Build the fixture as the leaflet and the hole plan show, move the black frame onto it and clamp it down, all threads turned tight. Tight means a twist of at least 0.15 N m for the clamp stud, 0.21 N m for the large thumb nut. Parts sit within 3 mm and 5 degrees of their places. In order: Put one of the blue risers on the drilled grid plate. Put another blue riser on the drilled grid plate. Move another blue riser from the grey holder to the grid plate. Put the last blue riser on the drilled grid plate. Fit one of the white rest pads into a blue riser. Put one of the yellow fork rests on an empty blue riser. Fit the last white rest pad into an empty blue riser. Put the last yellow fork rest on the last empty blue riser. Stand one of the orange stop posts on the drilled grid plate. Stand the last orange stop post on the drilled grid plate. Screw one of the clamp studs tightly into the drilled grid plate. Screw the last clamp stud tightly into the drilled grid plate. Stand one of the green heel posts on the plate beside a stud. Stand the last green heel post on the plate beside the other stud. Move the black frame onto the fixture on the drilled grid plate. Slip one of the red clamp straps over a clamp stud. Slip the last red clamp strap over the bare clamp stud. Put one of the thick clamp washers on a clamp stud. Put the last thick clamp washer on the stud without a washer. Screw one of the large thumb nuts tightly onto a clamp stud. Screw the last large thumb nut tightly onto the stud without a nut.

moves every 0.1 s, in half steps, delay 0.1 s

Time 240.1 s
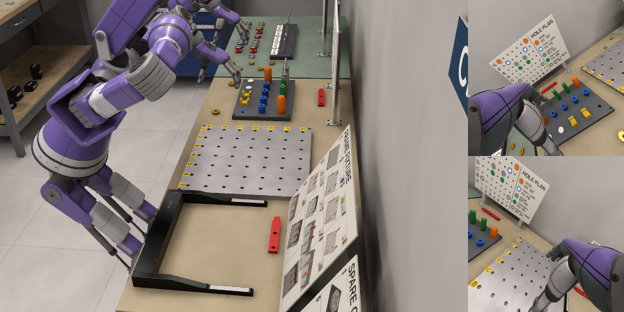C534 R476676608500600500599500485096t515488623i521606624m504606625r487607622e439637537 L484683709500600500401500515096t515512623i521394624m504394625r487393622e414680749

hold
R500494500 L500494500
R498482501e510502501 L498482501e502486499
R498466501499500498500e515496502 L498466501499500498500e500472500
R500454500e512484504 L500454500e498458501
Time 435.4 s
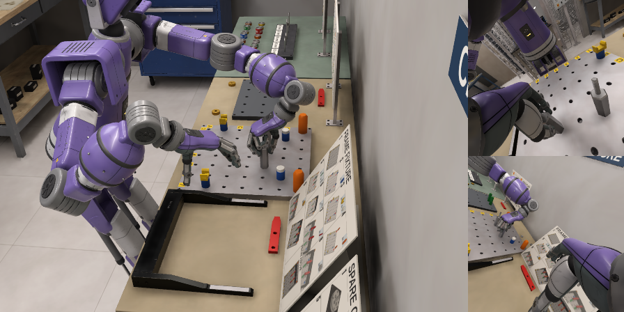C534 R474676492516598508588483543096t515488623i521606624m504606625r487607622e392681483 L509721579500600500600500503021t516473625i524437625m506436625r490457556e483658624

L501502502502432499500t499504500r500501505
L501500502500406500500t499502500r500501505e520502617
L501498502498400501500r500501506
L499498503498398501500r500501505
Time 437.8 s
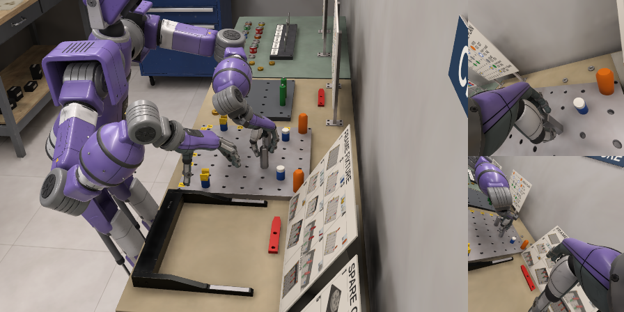C534 R474676492515599508588483543096t515488623i521606624m504606625r487607622e392681483 L509721579500600499419500442031t515476625i523431625m506431625r490460566e485661638

L500498500503436501500e493470443
L499498498500476500500
L498498501500496500500
hold
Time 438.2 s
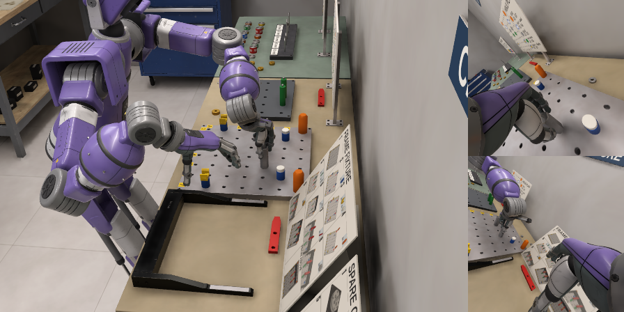C534 R474676492515599508588483543096t515488623i521606624m504606625r487607622e392681483 L509721578500600500454500411031t515476625i523431625m506431625r490460566e484655627

L500500500t500497500i500502500m500503500
Lt500494500i500504500m500505500
Li500504500m500505500
Lt500495500i500504500m500505500
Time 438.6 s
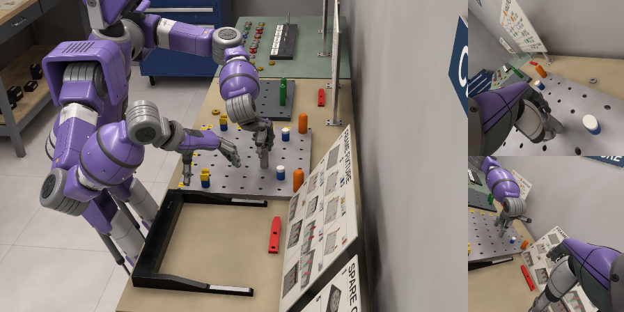C534 R474676492516598508588483543096t515488623i521606624m504606625r487607622e392681483 L508721579500600500454500411027t515474625i523432625m506433625r490460566e484655627

L500500500500502500500t500500499i500504500m500505500
L500500500500506500500i500504500m500505500
L501500502500514500500i500505500m500501500
L500500500500550500500t500495499i500501499m500503498
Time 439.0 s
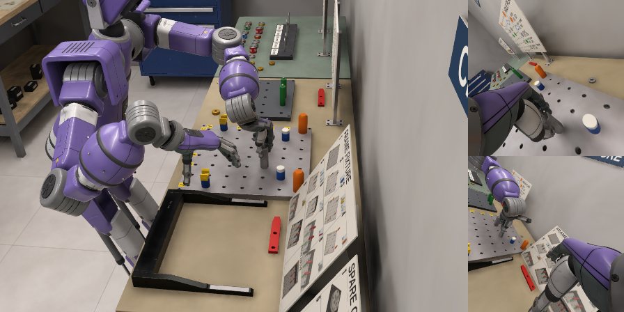C534 R474676492516598508588483543096t515488623i521606624m504606625r487607622e392681483 L508721579500600500452500412020t515473624i523437625m506438626r490460566e484655627

L502500499500588500500t501482495i499506497m500508496r500500498e515468554
L500500500500608500500t503471490i498511495m499513493r500500497
L500500500498608501500t504469488i498515495m499515493e511460580
L500500500498608501500r500500497
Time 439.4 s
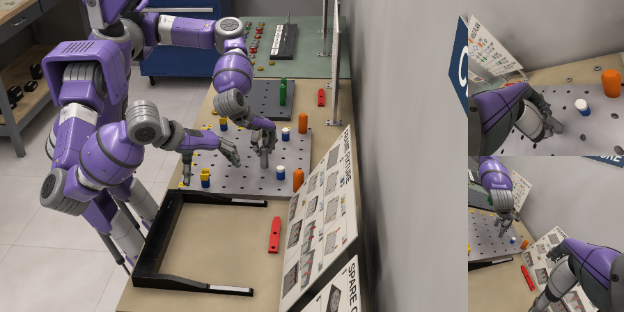C534 R474676492516598508588483543096t515488623i521606624m504606625r487607622e392681483 L508721579500600500413500451016t515470624i523438624m506439625r490460564e487650638

L500498500500608500500t503471488r500500497e500468589
L500500500500608500500
L502500499499608503500r500500497e490472576
L500500500499606503500
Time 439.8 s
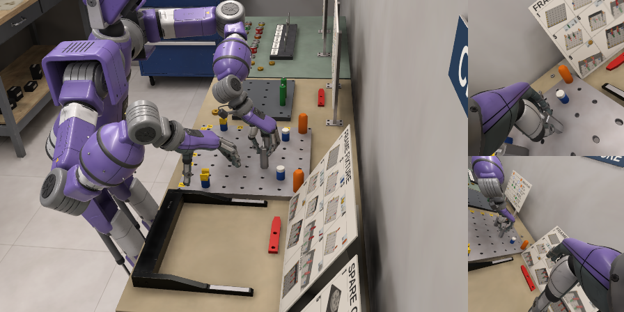C534 R474676492516598508588483543096t515488623i521606624m504606625r487607622e392681483 L508721579501600501405500531015t515469624i524438625m505440625r490460560e487643656

L497502499499602503500e491450524
L497500499498580501500i497515494r500499498
L499500498498554501500
L497500499499536503500
